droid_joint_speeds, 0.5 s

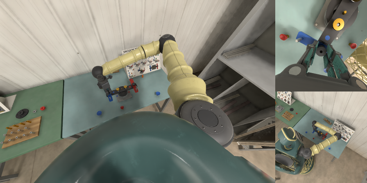R joints 85 38 77 116 80 77 -15, 624 -62 129, 0 0 -100, -100 -7 0, 28. Torso joints 827. Base. Head -33 57. Camera 109 -38 803, 46 -30 -83, -54 -84 0

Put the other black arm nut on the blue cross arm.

[0.01, 0.00, 0.01, 0.01, 0.01, 0.01, 0.04, 0.66, 0.001, 0.000, 0.000, 0.000, 0.00, 0.00]
